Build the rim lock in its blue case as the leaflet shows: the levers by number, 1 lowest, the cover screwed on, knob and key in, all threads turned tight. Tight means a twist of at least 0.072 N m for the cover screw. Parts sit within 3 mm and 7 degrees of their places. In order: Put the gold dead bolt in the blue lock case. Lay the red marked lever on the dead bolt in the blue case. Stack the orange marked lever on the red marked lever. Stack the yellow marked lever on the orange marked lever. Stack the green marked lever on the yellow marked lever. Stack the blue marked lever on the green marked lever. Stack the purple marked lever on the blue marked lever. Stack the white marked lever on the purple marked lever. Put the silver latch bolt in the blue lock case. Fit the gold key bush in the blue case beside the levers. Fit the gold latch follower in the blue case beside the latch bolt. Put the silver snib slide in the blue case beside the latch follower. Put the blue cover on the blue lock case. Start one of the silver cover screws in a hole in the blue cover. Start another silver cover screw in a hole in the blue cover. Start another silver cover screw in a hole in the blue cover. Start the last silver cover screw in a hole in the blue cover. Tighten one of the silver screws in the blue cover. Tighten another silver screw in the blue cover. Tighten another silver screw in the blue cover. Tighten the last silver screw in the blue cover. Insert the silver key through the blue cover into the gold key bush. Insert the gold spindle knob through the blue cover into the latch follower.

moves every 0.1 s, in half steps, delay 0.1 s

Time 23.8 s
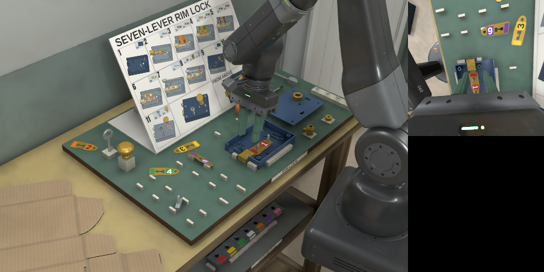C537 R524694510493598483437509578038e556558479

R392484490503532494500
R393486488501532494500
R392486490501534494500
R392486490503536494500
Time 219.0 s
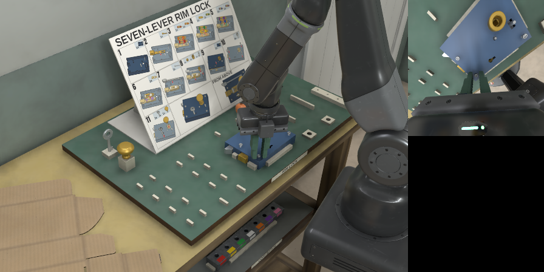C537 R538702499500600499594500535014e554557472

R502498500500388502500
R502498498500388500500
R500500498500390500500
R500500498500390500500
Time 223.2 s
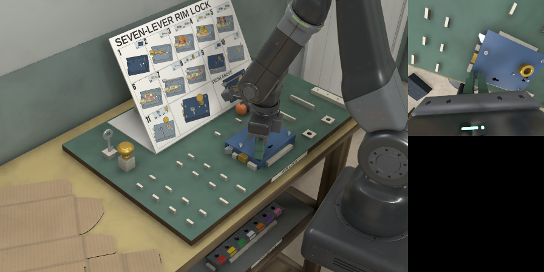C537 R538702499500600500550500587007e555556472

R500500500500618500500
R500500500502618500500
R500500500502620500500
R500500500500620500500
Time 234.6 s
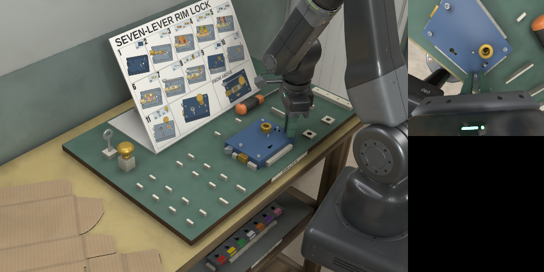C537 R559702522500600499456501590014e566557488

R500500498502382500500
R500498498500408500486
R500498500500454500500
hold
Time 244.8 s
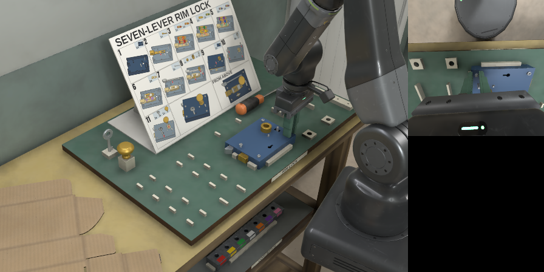C537 R559702522500600500436500423014e565557488

R500500498500406500500
R500500498500384500500
R500500498500380500500
R500498498500382500500
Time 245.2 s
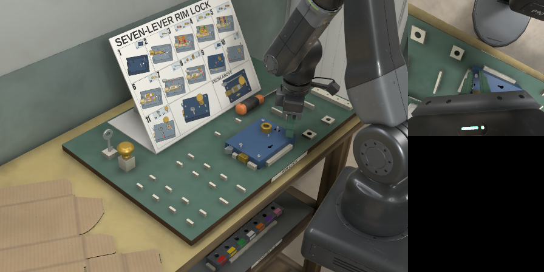C537 R559702522500600500501500400014e565557488

R500498498500382500500
R500498500500380502500
R500500500500380502500
R500500498500380500500
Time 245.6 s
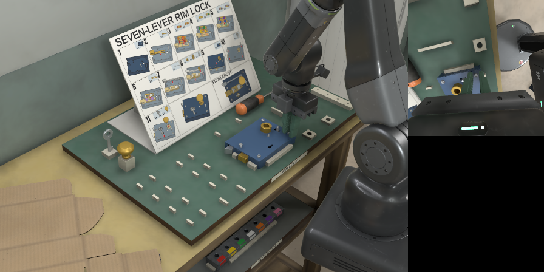C537 R559702522499600500585500447014e566557488

R500500498500380500500
R500498498500382500500
R500498500500382500500
R500500498500380500500
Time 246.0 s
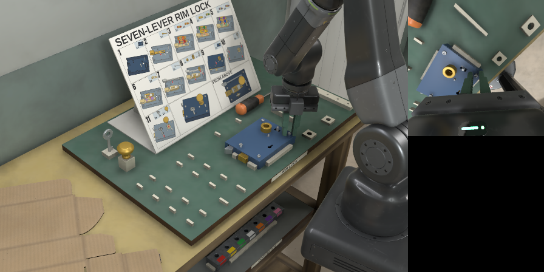C537 R559702522500600500598500522014e565557488

R502500498500380502500
R502498498500382502500
R500498500500382500500
R500500498500380500500
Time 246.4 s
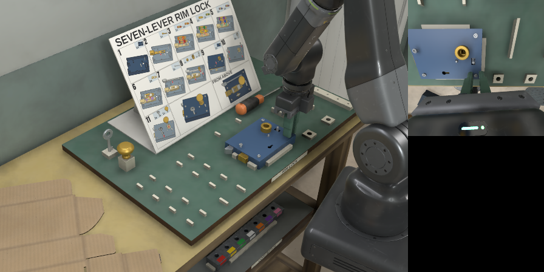C537 R559702522500600499533501594014e566557488

R500500498500380500500
R500498498502380500500
R500498498500380502500
R502500498500382502500
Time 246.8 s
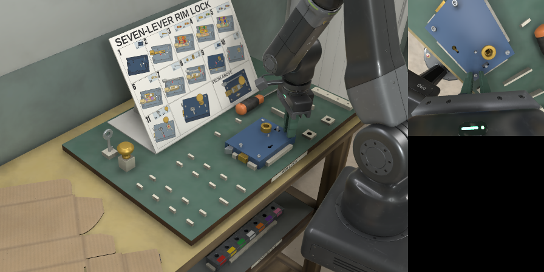C537 R559702522500600499447501585014e565557488

R502500500502390500486
R500500500502430500500
R498498500500474500500
hold
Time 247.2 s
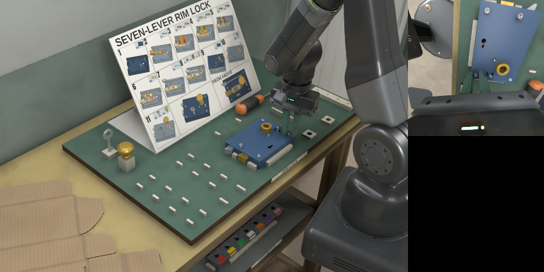C537 R559702522500600500411500546008e565557488

R500498498500510500500
R500498498500552500500
R500498498500594500500
R500498498500614500500
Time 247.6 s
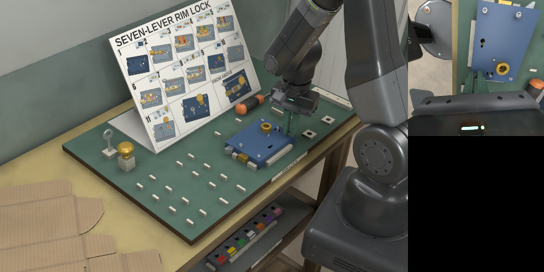C537 R559702522500600499426500567008e565557488

R500498500500620500500
R500498500500620500500
R500498500500618498500
R500498500500618498500
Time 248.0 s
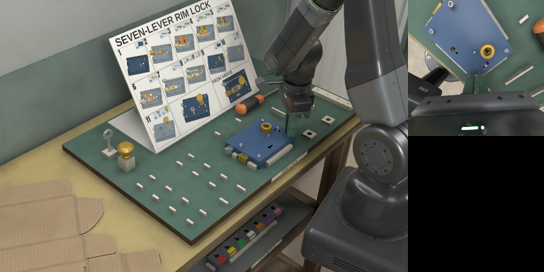C537 R559702522500600499505501600008e565557488

R500498500500620500500
R500498500500620500500
R500498500500620500500
R500498500502620500500
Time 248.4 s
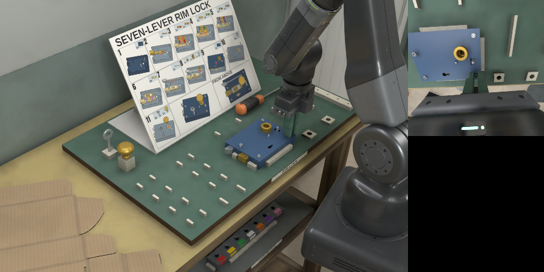C537 R559702522500600499581501558008e565557489

R500498500502620498500
R500498500500618498500
R500498500500618500500
R500500500500620500500
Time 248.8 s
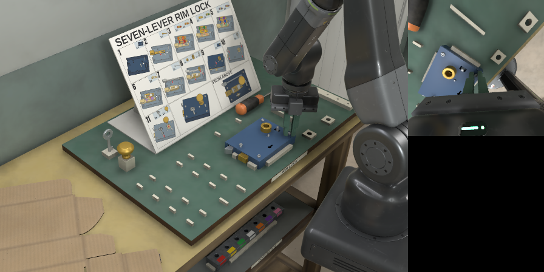C537 R559702522500600499593500462007e565557488

R500500500500620500500
R502500500502620500500
R502500500502620498500
R502500500500618498500
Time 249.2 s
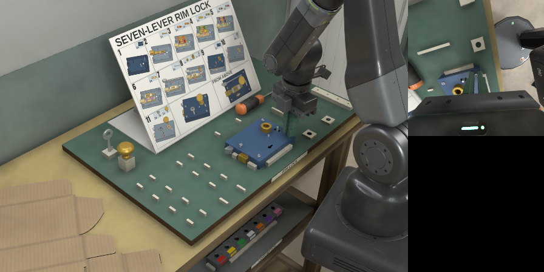C537 R559702522500600500528500404007e565557488

R502500500500618500500
R502500500500620500500
R502500500500612498500
R502500498500570498500
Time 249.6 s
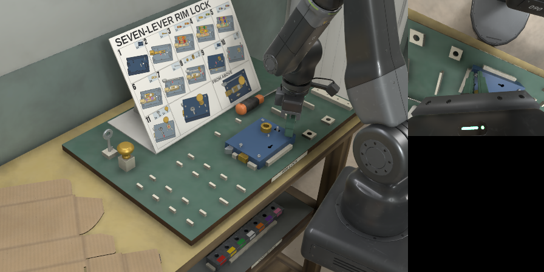C537 R559702522500600499453499412007e565557488

hold
R502500498500504500500
hold
R502500498500500500510
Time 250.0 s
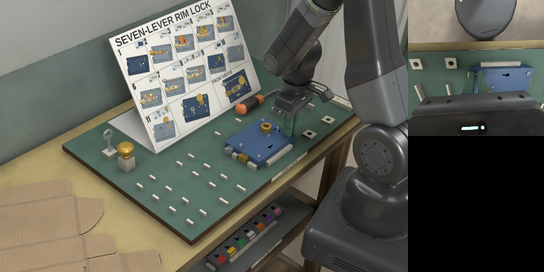C537 R559702522500600500435500424007e565557488

R502500498500500500507
hold
hold
R500500500500492500500
R500498500500452500500
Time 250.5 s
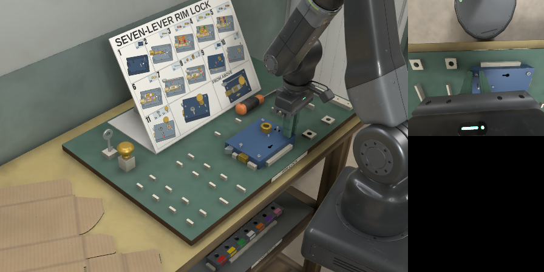C537 R559702522500600500436500423014e565557488

R500498498500412500500
R500500498500394500500
R500500498500390502500
R500500500500388502500
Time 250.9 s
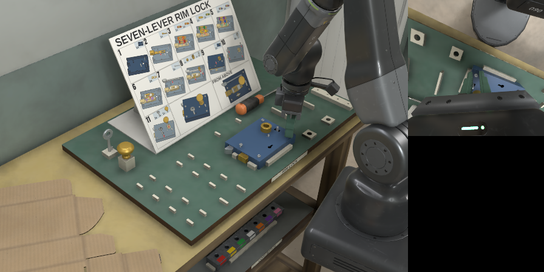C537 R559702522500600499505499400014e565557488

R500498500500388500500
R500498498500390500500
R500500498500390502500
R500500498500390502500
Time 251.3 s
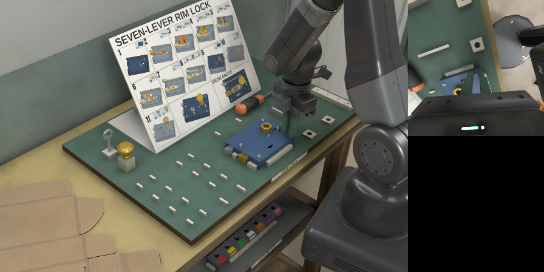C537 R559702522500600499570500429014e565557488

R500498500500388500500
R500498498502388500500
R500500498500390500500
R502500498500390500500
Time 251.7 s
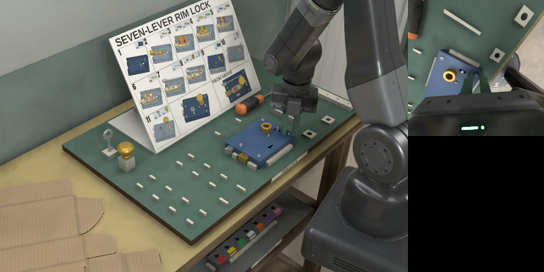C537 R559702522500600500599500515014e565557488

R500500500500390502500
R500498498500390502500
R500498498500388500500
R502498498500388500500
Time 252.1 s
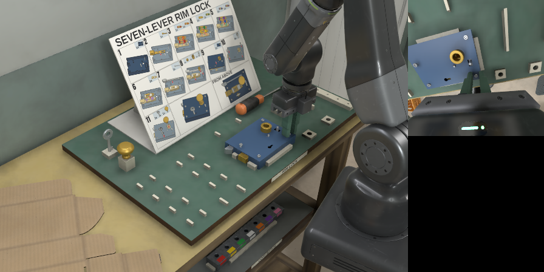C537 R559702522499600499564501577014e565557488

R502500500500390500500
R500500500502390500500
R500500498502388500500
R500498498500388500500
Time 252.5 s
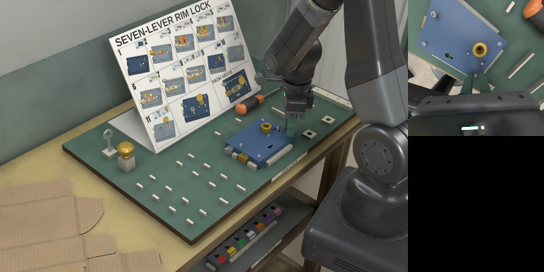C537 R559702522500600500486500599014e565557488

R500498498500390502500
R500500498500390502500
R502500498500390500500
R500498500500390500500
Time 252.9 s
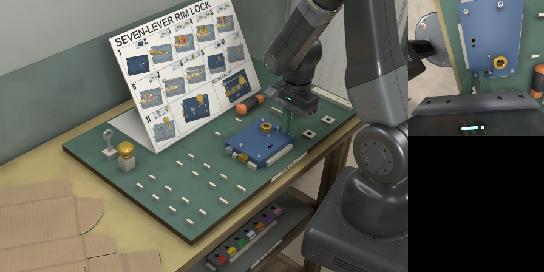C537 R559702522500600499412500547014e565557488

R500498500500388500500
R500500498500388502500
R500500498500398502500
R500498498502436500500
